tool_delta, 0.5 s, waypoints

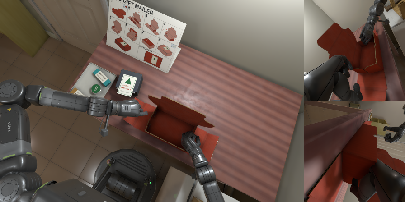R 218 943 114, 39 47 79, -90 0 44, 0, tips 15 36 105, 19 51 107, 7 45 63, -10 43 56, -22 41 51. L -65 855 189, 19 98 10, -98 19 -2, 26, tips 17 -18 106, 16 -76 107, 6 -43 74, -10 -40 66, -22 -39 60. Base. Camera 1870, 1 96 29, 100 -1 0

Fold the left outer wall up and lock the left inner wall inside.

R512499508500501500501t505523485i505479482m500500500r500500500l501500500 L496504498499500498499t500501500i500499502m500499500r500500500l500500501 B500500500
